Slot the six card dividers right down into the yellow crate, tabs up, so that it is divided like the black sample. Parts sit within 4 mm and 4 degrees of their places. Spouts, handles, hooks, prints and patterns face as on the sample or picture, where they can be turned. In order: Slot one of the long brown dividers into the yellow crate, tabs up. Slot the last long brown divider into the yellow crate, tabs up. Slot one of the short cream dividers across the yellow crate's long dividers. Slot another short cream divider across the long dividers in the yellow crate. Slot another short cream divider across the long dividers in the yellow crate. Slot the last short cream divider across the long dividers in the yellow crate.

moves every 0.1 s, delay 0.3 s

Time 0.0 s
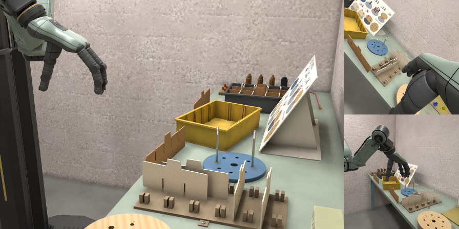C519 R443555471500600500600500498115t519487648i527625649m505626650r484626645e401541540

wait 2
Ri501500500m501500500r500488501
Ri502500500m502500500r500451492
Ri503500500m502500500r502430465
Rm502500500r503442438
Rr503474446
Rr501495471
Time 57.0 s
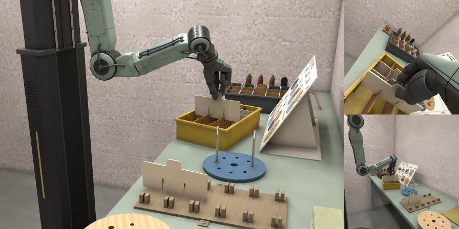C519 R541594596510599505556491582000t519548648i531566649m508566650r486551568e443565585

Ri499497499m499496497
R500502500
R500510500499500499500
R500519500
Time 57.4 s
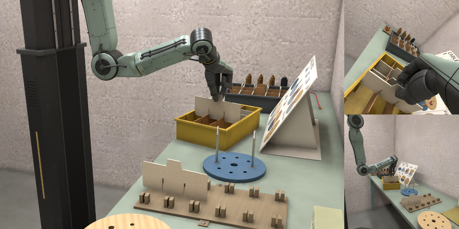C519 R542596595508600506556491582000t519548648i531566649m508566650r486551568e445564585

R500528501
R500531501
R500527500
R500519499
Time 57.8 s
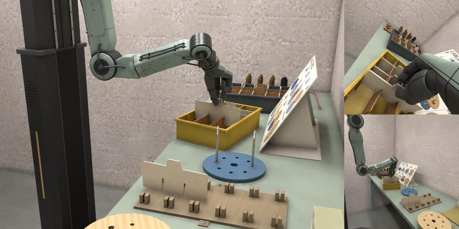C519 R542601595508600505556491582000t519548648i530566649m508566649r486551568e443565585

R500510499
hold
R500502500499500500500
hold
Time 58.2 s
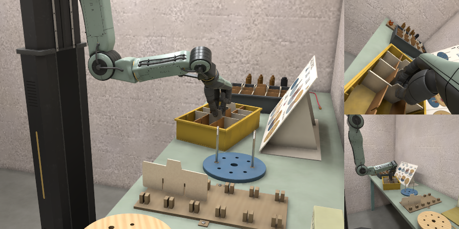C519 R542611595508600505556491582000t519548648i530566649m508566649r486551568e442565585

hold
Rt501510497i499495499m500495498
Rt503522491i498490496m499489495r500500502
R500506500t505534484i497483493m499483492
R500509500t505536482i496482492m499482491r500500501
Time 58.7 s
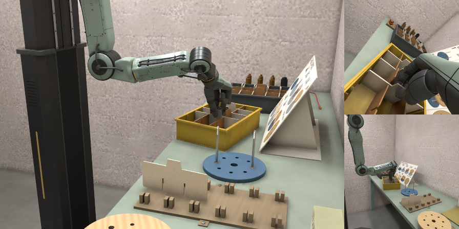C519 R542611595509600505556491583000t519548648i530566649m508566649r486551568e442565585

R499509500r500500499
Rt505536481m498484491
hold
Rr500500499
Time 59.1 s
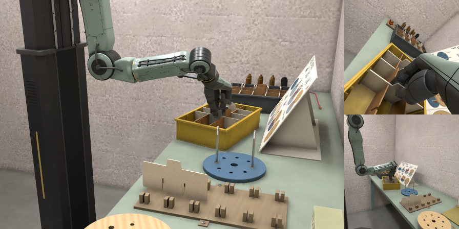C519 R542612596509599505556491583000t519550648i530565649m507565648r486551569e442565585

Rt504528487i499486494m498487494
R499505500t500509497i500495498m498495498
R499502500t499499500i499500500m499500500r500500501
R500501500i499500500m499500500
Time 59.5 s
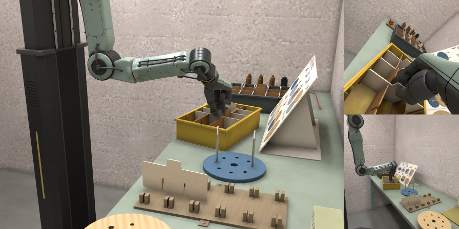C519 R542612595509599505556491583000t520551647i529566649m510566648r486551568e441565585

R500498500t499499500i499500500m499500500
R500490500i500501500m499501500
R499481499t499498499i499503499m499503499
R497475493t500492500i500508500m500507500r500499503
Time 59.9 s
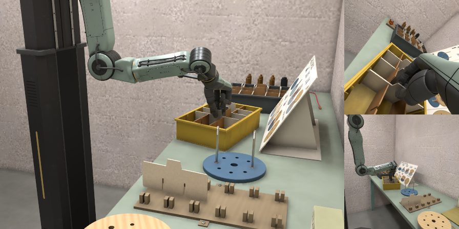C519 R542612595508600505556492583000t519548648i529567650m509567649r486551568e441565585

R495474485t500491500i501507500m500508500r500499506
R491479471500503500500t501493501i502505501m500504501r500498508
R486485460500507500500i502501500r500499506
R485490460500511501500r500499505
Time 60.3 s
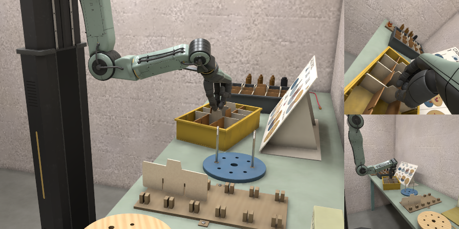C519 R541603593509600505556491582011t519543648i528573649m508572649r487551570e442565585

R487494465500516501500
R490498471500518501500
R492499476500518501500
R493500480499518501500
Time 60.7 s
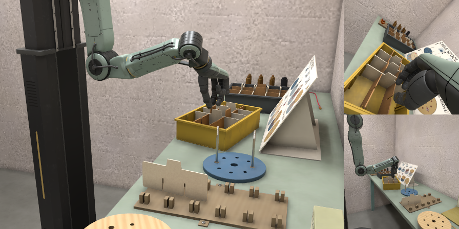C519 R537597579509599504564491577018t519538648i530575650m508575649r487549578e440565585

R494500481499518500500
R493500482500519500500
R493500482500519500500
R494500482499518501500
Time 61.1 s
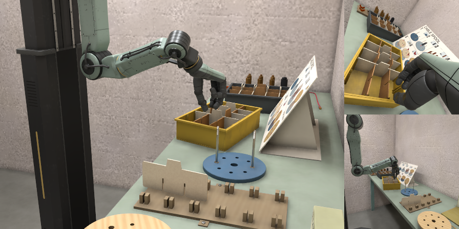C519 R533596567509600502584491554018t519538649i531575650m508575649r487549579e434565587

R494500482499518501500
R494501482500518500500
R494500482500518500500
R493500482499518500500
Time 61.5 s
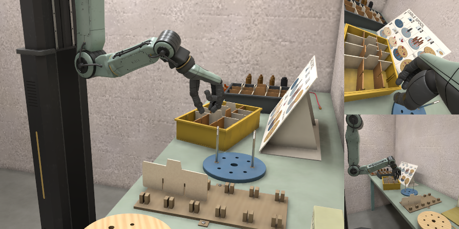C519 R530596559509600499596492528018t519538649i531575650m508575649r487549579e429565591

R493500482499518500500
R494500482500518500500
R494500482500518500500
R494500482500518500500
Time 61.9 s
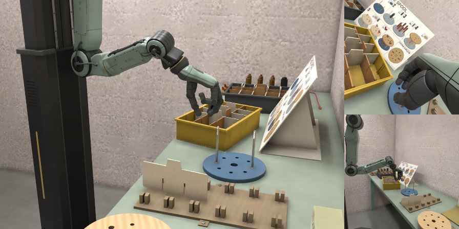C519 R527596550508600497600492500018t519538649i531575650m508575649r487549579e425564594

R494500482500518501500
R494500482499518501500
R494500482499518500500
R493500482500518500500
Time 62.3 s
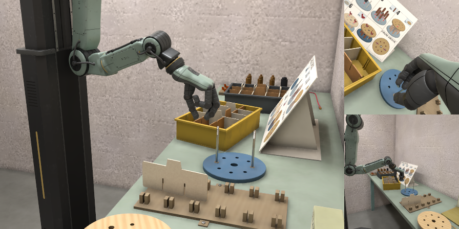C519 R524596542507600496596492473018t519538649i531575650m508575649r487549579e422564596

R493500482500518500500
R494500482500518500500
R494500482500518501500
R494500482499518501500
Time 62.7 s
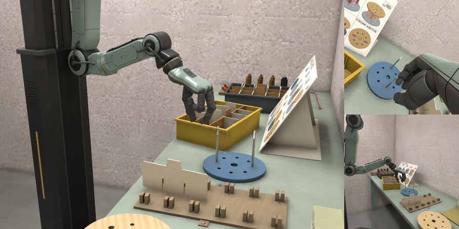C519 R521596534506600495585492447018t519538649i531575650m508575649r487549579e422564596

R495500482499518500500
R494500482500518500500
R494500482500518500500
R494500482500518500500
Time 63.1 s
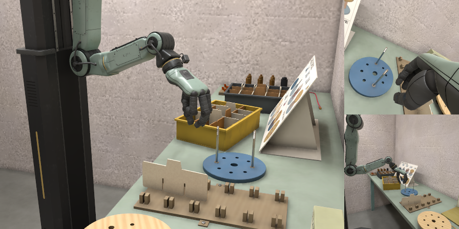C519 R519596526504600493567492426018t519538649i531575650m508575649r487549579e423564595

R494500482500518501500
R494501481500518501500
R494500481500518500500
R494500482500518500500
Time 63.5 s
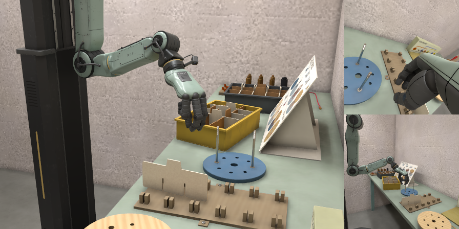C519 R516596518503600493544493410018t519538649i531575650m508575649r487549579e427564592

R494499482499518500500
R494500482500517501500
R494500482500517501500
R494500481500518500500
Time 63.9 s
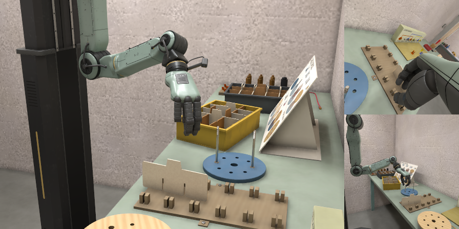C519 R513596509501600493517493402018t519538649i531575650m508575649r487549579e433565588

R493500481500518500500
R493500478500518500500
R492500475500518500500
R490500469500517500500
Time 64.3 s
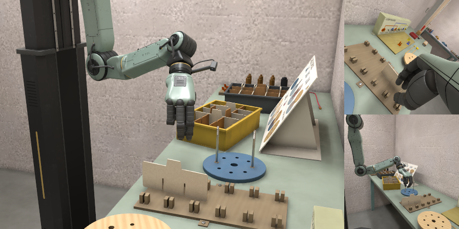C519 R510596501499600493490493401018t519538649i531575650m508575649r487549579e440565583

R488499465499515501500
R489499469499510501500
R492500477500504500500
R495500488500501500500
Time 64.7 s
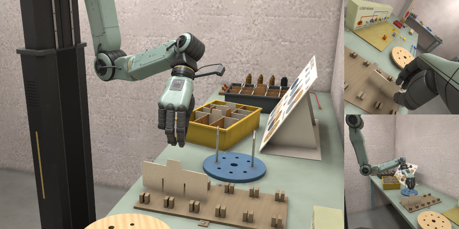C519 R506596489498600494464494407018t519538649i531575650m508575649r487549579e449563576

hold
hold
hold
R501509501
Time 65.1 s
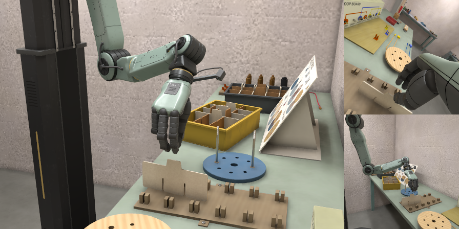C519 R503596480497600494458494409018t519538649i531575650m508575649r487549579e453562570

R500517501
R500522501
R500522501t500501500m500499500
R500521501499500500500t500505500i500496500m500496500
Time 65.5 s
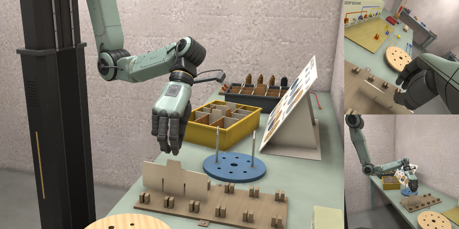C519 R504598481497600494458494409018t519538649i531575650m508575649r487549579e453562571

R500517500
R500510500t500504500i500496500m500496500
Rt500504500i500496500m500496500
Rt500504500i500496500m500496500
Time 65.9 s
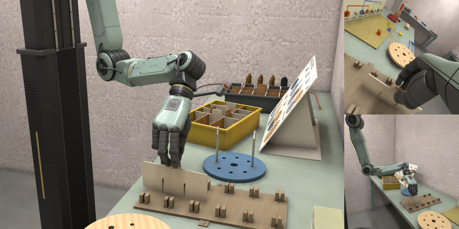C519 R504608481497600494458493409013t519541649i531573650m508572649r487549579e451562572

Rt500504500i500496500m500496500
Rt500504500i500496500m500496500
Rt500504500i500496500m500495500
Rt500501500i500499500m500499500
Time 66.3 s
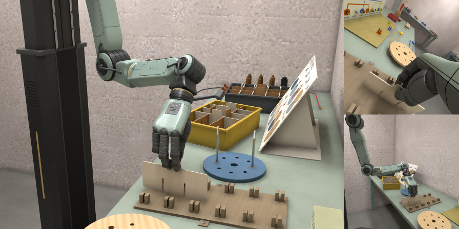C519 R504610481497600493458493409003t520545649i531568650m508567650r487549579e451563572

Rt500505498i499499499m500499499
R500499500t501509497i499498499m499498498r500500496
R500491500t501509497i499497499m499497498
R500479500i499496498m500496498
R500465500i499495498r500500497
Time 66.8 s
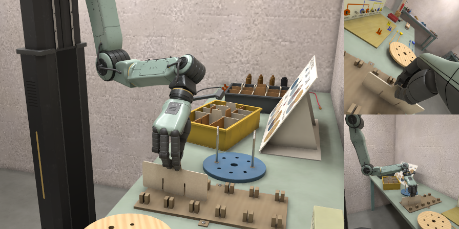C519 R504610481497600493458493409000t520546649i531566650m508566650r487549579e451563572

R500456500r500500497
R503456502r500500497
R509462505r500501497
R520472513501497501500
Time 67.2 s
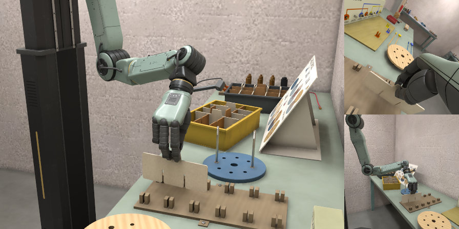C519 R504601481497600493458493409000t520548649i530566650m508566650r487549575e452562572

R531482520501493501500r500501497
R534491522500488501500
R531497521500484500500i500496499r500501497
R525499519501482500500
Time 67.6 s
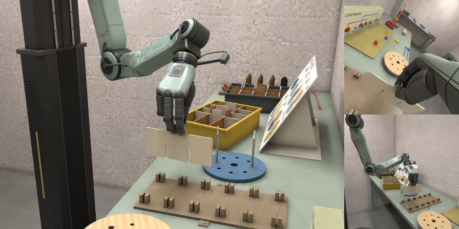C519 R506586483497600493459493409000t520548649i530566650m509566650r487549571e457561569

R520500516501482500500
R518501514500482500500
R517500514500481500500
R516500514501481500500
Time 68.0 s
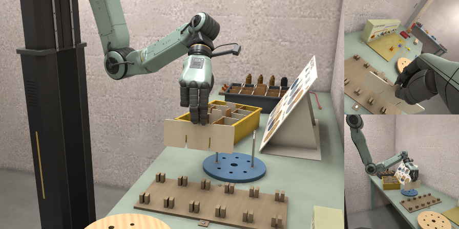C519 R521582493497600493481493402000t520548649i531566650m509566650r487551568e458561572

R514500514501482500500
R514500514500482500500
R513500515500482500500
R513500516500482500500
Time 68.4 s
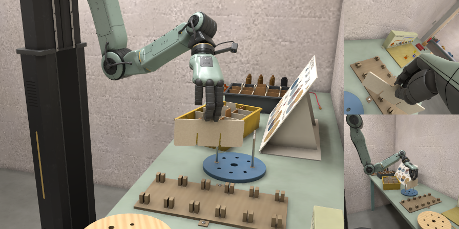C519 R529582500498600493509493401000t520548649i531566650m509566650r487551567e455562575

R513500516500482500500
R512500516500482499500
R511500517500482499500
R510500518500482500500
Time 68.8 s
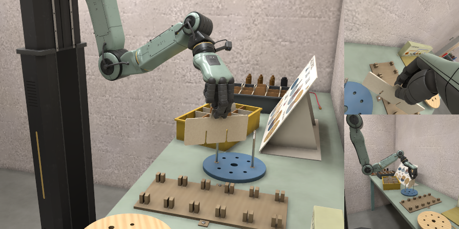C519 R534582505499600492533493406000t520548649i531566650m509566650r487551567e453563577

R510500517500482500500
R509500518500482500500
R509501519500482500500
R508501519500482500500
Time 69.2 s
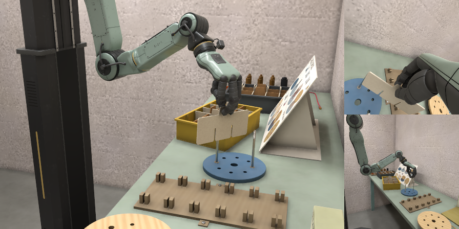C519 R540582514502600492561493421000t520548649i531566650m509566650r487551567e450564579

R506500519500481500500
R505499519500481500500
R505500519500482500500
R504501520501482500500
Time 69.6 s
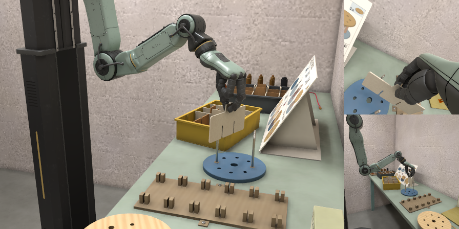C519 R544583522503600492580493441000t520548649i531566650m509566650r487551567e448564580

R503501520501482500500
R502500520500482500500
R501500520500482500500
R500500521500482500500
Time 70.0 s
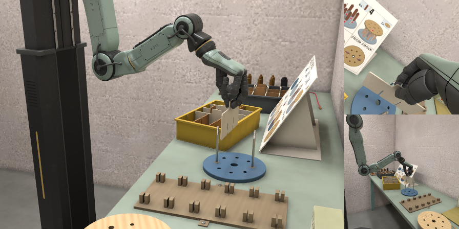C519 R546582531505600492594493466000t520548649i531566650m509566650r487551567e446564580

R500500521500482500500
R499500520500482500500
R498501520500482500500
R497501520500482500500
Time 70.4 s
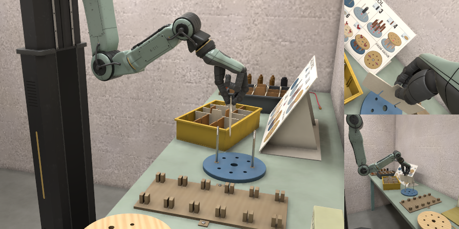C519 R547583539507600493599493490000t520548649i531566650m509566650r487551567e445564581

R496500520500482500500
R496500520500482500500
R496500520501482500500
R495500519501482500500
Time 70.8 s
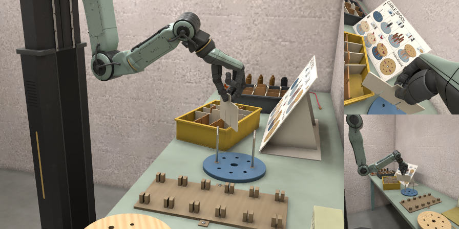C519 R546583549509599494598493521000t520548649i531566650m509566650r487551567e445564581

R494501519500482500500
R493501520500482501500
R493500520500482500500
R491500522500482500500
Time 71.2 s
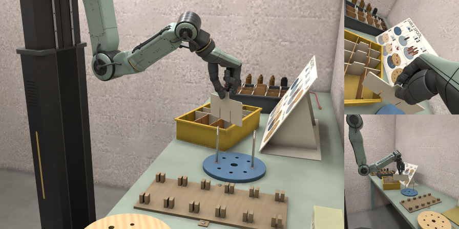C519 R544583558510599496588492547000t520548649i531566650m509566650r487551567e446564580

R489500526500482500500
R487500532500483500500
R485501535500485500500
R486501531501490500500
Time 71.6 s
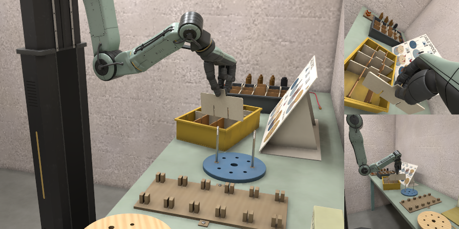C519 R540583567511599498572493569000t520548649i531566650m509566650r487551567e447564581

R490500523501496500500
R494500512
hold
hold
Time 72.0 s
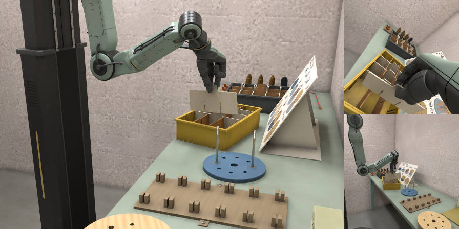C519 R534583582512599500555493583000t520548649i531566650m509566650r487551567e443565583

hold
R501504499501500501500
R500509499
R500511499
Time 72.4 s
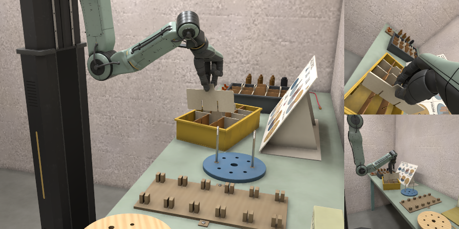C519 R533583585512599501554493584000t520548649i531566650m509566650r487551567e442565584

R500513500
R500514500
R499513500
R498509501
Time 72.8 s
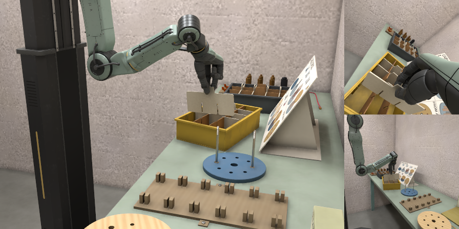C519 R533586584511599502554493584000t520548649i531566650m509566650r487551567e441565585

R498506502501500501500
R501505500502500503500
R504506497503500504500
R505508496503500504500
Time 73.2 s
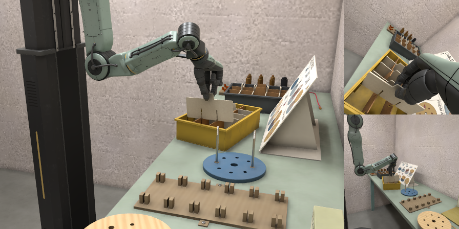C519 R532592585511599502554493584000t520548649i531566650m509566650r487551567e439565586

R504510497503500504500
R503506498
hold
hold
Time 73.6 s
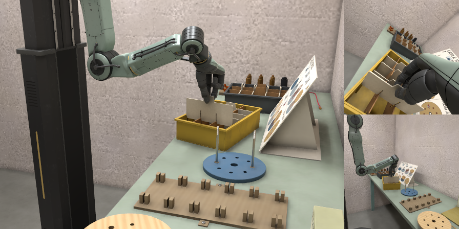C519 R533595584505600506555492583000t520548649i531566650m509566650r487551567e442565584

hold
R499510500
R499520500500500499500
R500528500
